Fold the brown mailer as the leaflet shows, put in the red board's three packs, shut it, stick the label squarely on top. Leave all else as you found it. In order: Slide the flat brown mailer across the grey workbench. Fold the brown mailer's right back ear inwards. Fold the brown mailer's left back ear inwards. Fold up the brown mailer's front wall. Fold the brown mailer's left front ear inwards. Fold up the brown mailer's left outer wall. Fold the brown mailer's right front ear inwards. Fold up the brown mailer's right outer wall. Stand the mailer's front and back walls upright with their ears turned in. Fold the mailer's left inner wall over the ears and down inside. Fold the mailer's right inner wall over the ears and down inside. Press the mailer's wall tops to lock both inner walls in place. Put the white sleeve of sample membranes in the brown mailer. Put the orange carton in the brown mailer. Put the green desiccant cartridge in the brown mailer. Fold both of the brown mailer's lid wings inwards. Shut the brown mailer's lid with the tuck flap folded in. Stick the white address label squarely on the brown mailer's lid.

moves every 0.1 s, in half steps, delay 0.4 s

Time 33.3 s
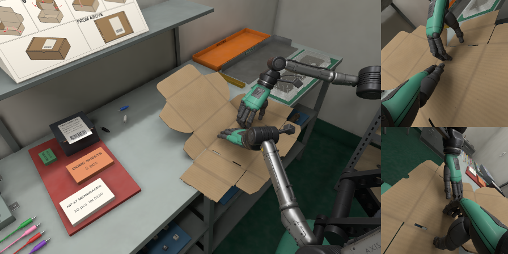C542 R556660435499600500428499431064t515508625i521585625m504588625r488589621l472591609e652624441 L541668402499600501532502405030t555396574i527357597m504347602r482356597l460377585e561630295

Rt499496500i500505500 L497482494m502508507
Ri499506500 L488472486m501506506
L478462477m500505505
Rt498495500m499502501 L469458466498502498500m498493494
R505520503 L460470445500508498500m498493493
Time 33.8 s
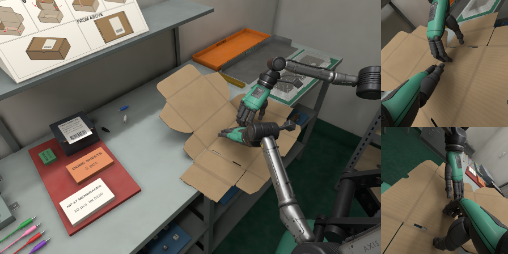C542 R556660435499600500428499430064t516507624i521586625m504587625r488589621l472590609e652624441 L542665402500600499532499405027t555396574i527357597m506352608r482356597l460377585e560630296

Ri500498500m499503501 L451484428500512500500
L446490421500516500500m499496495
Rt498495499i501497500m499504501 L444490421502518500500
L444490421502516500500
Rt497495499m499505501 L446490421500516500500
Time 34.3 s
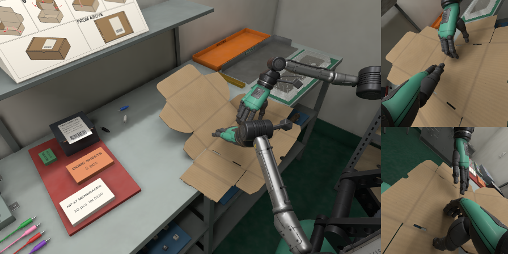C542 R556661435499600500428499430068t516506625i520591625m504587625r488589621l472590609e652624441 L534657391501600498528498404028t555396574i527357597m505350607r482356597l460377585e556626290

Ri500498500 L444490423500516500500
Ri500497500 L440494424500518500500
Rm500506501 L432498433500520500500
L423504445500522498500
Rm500506502 L414512462500522498500
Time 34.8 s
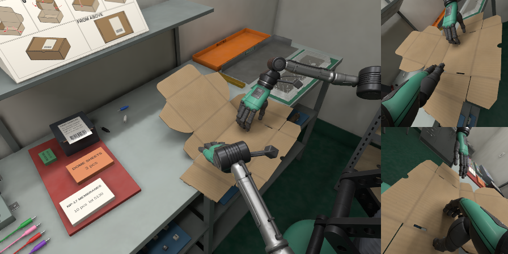C542 R556661435499600500428499431067t515506624i521589625m504587625r488589621l472590609e652624441 L520654369500600499513499401029t555396574i527357597m504347602r482356597l460377585e553615270

Rm500507502 L414518478500522500500
Rt498495501 L447514494500514500500
Ri500498501m499507502 L480506501498506500500
Ri500500501
Ri500501500
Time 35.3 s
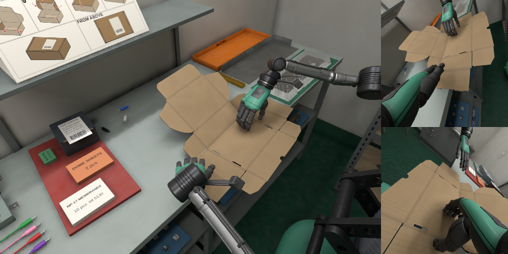C542 R556661435499600500428499431068t515505624i521588625m504587625r488589621l472590609e652624441 L501655354501600501494501400029t555396574i527357597m504347602r482356597l460377585e550608265

Rt500499500i500499500m500502501
Rt500506500i500496500m500499500
Rt501513500i500493500m500497500 L496504503
Rt501515499
Rt501513500 L497502505
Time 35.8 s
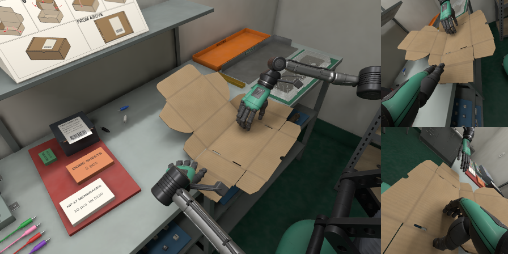C542 R556660435499600500428499431067t515506625i521587626m504587625r488589621l472590609e652624441 L496656354500600500489500401029t555396574i527357597m504347602r482356597l460377585e547609270

Rt500510500i500496500
Rt500506500i500498500m500499500 L498502502
Rt500502500i499500500
Rt500500499i500502500m500501500 L484508516500502500500
Rt500499500 L459518540502506500500
Rt500498500m500502500 L440526559502508500500
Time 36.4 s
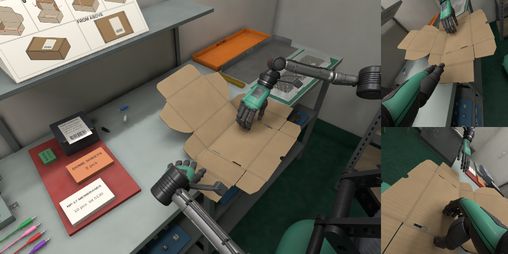C542 R556660435499600500428500431059t515511625i521584626m504586625r488589621l472590609e652624441 L496656354500600500489500401029t555396574i527357597m504347602r482356597l460377585e547609270

Rt500497500i500503500 L435528566502508500500
L441530569502508500500
Rt500497500 L454530569504510501500
L480528568506512501500
L512528565510514501500
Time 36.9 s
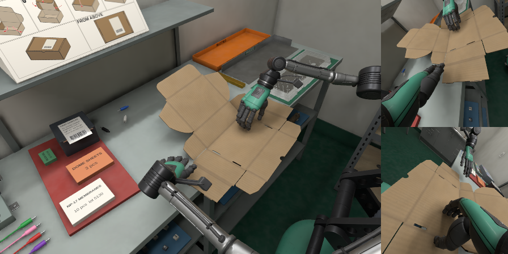C542 R556660435499600500428499431060t515510624i521584625m504586625r488589621l472590609e652624441 L487660362501600501485502401029t555396574i527357597m504347602r482356597l460377585e543611281

Rt500496500 L535524547510512499500
L548514521506508499500
L553504500
L553500488i501499499
L552498484
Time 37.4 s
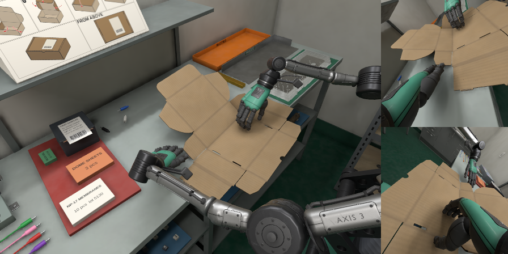C542 R556661435499600500428499431060t515510624i521584625m504587625r488589621l472590609e652624441 L482668380502600507475508404029t555396574i526357597m504347602r482356597l460377585e538609306

L553496486
L553490490498500500500i501500500
L554484496496498501500
L556478508492496501500
L554474520490492501500i502499498e501496482
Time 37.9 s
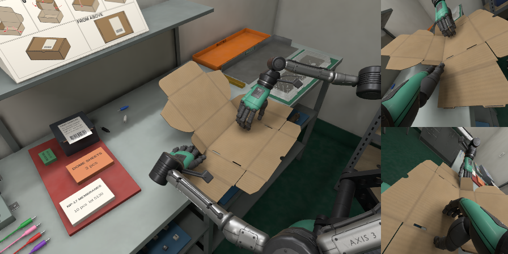C542 R556661435499600500428499431061t515510624i521584625m504587625r488589621l472590609e652624441 L496668379502600509472509404030t555396574i526356597m504347602r482356597l460377585e544616296

L553478533490488501500i500500499e499500494
L552488541492484501500m504497497e505508503
L548500541496480499500i499500500m503497496
L538510539500480498500m503497497
L527504520500490500500
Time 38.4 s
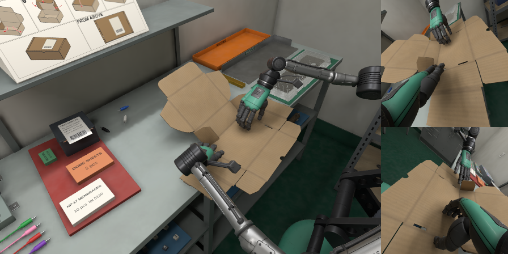C542 R556661435499600500428499430061t515510624i521584625m504587625r488589621l472590609e652624441 L511663379500600503478503403028t555396574i527357597m502349605r482356597l460377585e547618286

L521484491498502500500
L516460471498508500500
L513442468500510500500m500501500
L510430472m499501501
L505420479m498501501
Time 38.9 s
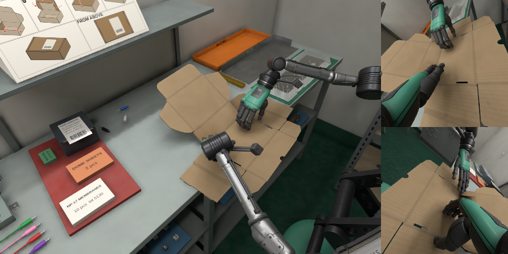C542 R556661435499600500428499431061t515510624i521584625m504587625r488589621l472590609e652624441 L522662387500600500491500400031t555396574i526357596m506345600r482356597l460377585e550620287

L502436488
L499468494
hold
hold
hold
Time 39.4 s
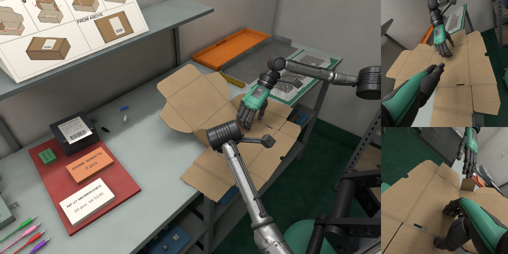C542 R556661435499600500428499431061t515510624i521584625m504587625r488589621l472590609e652624441 L525644379499600501486501401030t555396574i526357596m505346601r482356597l460377585e547615279

hold
hold
L532522487508504497500
R504518501 L569544472516506496500
R504508501 L588554463520506495500
R502496498 L586550465522506497500
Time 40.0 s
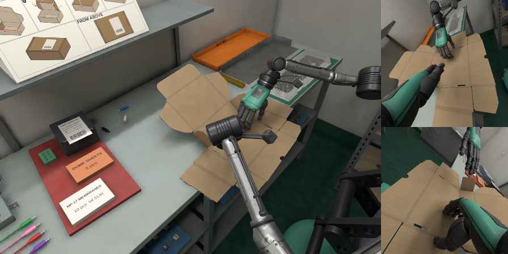C542 R556661435499600500428499431061t515510624i521584625m504587625r488589621l472590609e652624441 L525642378500600500486500401030t555396574i526357596m504346602r482356597l460377585e546614279

R492486487 L586550467520506495500
R478478471t500498500i500502500 L588552467520508495500
R458484446t500499500 L588552467520508495500
R443498426 L588552467520506495500
R445510429 L588552467520506495500
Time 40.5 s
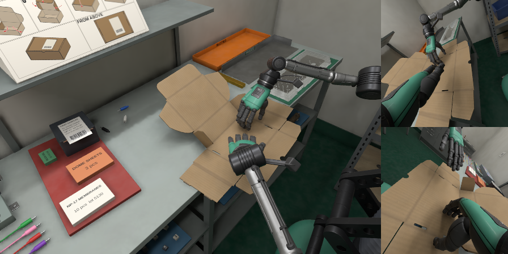C542 R556660435500600500428499431065t515507624i521586625m504588625r488589621l472590609e652624441 L541652372503599514482514403030t555396574i526357596m504346602r482356597l460377585e557615263

R458518448 L585554471520506495500
R478524473 L569564488516502496500
R493524491 L553576506510498499500
R502520502 L541582520506496499500
Rm500502501 L529578530504494497500
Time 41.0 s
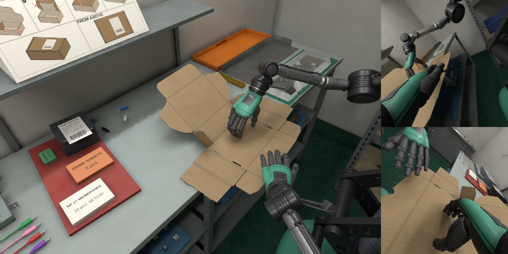C542 R545658421500600500428500431067t515506624i521588625m504588625r488589621l472590609e642625436 L565665364508595531477532408030t555396574i526357596m504346602r482356597l460377585e570609248

Ri500502500m500502501 L507554547504492497500
Rm500503501 L491526562502490500500
Rt500500501 L480508568500490500500
Ri500503500 L479500564500490500500e517540550
Rm499504501 L484488541
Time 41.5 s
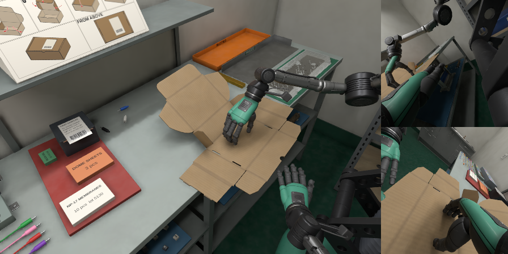C542 R542661417499600500428499431066t515506624i521587625m504587625r488589621l472590609e639626434 L579684367509591541480542411030t555396574i526357596m504346602r482356597l460377585e582618251

Ri500503500 L490474518
L495468505
Rt500499500m499505501 L496468503
L496468503
L496466503r500501501
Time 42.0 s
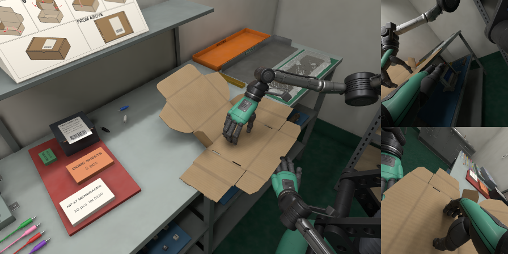C542 R542660417499600500428499431066t515506625i521588625m504587625r488589621l472590609e639626434 L575687382506591542487542410030t555396574i526357596m504346602r482356597l460377585e586628263

Rm500506501 L493460507
L485458510
Ri500501500 L480458515r500498498l501499499
Rm500506501 L475460520r500500501l500498497
Rt500499500 L469464525r500499500l498495495
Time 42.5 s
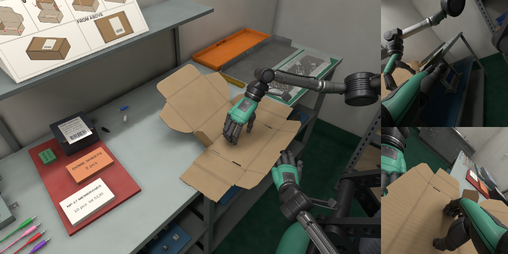C542 R542660417499600500428499431067t515506625i521589625m504587625r488589621l472590609e639626434 L575679382507591542487542410030t555396574i526357596m504346602r482357599l460378586e586628262

Rm500504501 L464470530r499497497l496494493
L462476530l495492491
Rt503499500m500502501 L458482530r498496495l494490488e486514530
Ri500499500m501501501 L462496528r499499499l494492490e489514532
Rm501500501 L465506525l493494491
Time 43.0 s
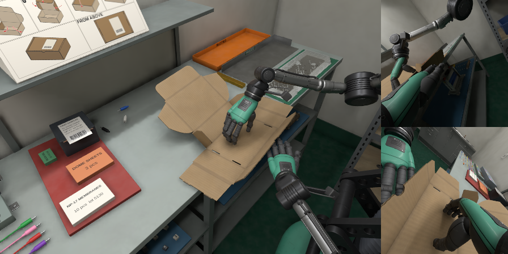C542 R542660417499600500428500431069t514506624i521588625m504590626r488589621l472590609e639626435 L571671385507591541487541410030t555396574i526357596m504346602r484358601l465385593e584629264

Rt503501500m501499501 L469512523r500501501l493496492
Rt504501500 L473512520l493497493
Rm502498501 L482510513l493498494
Rt504502500m502497501
Rt504502501 Ll496499496
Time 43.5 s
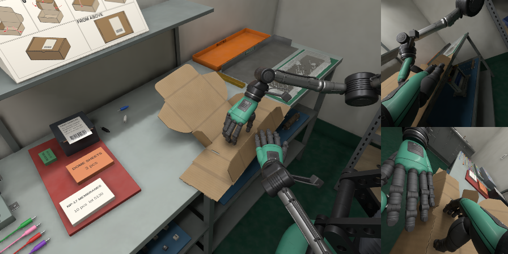C542 R542661418498600500428499431071t513504624i521589625m503592625r488589621l472590609e639626434 L562667392506590542486543411030t555396574i526357596m504346602r482354597l463375583e580632271

Rt504502501m501496501
Rt505503501m501495501 L500502498l497499497
L510492488l497499496
Rm502494501 L523484474496500499500l498499496
Rt505504501 L526486458492504499500l498499496
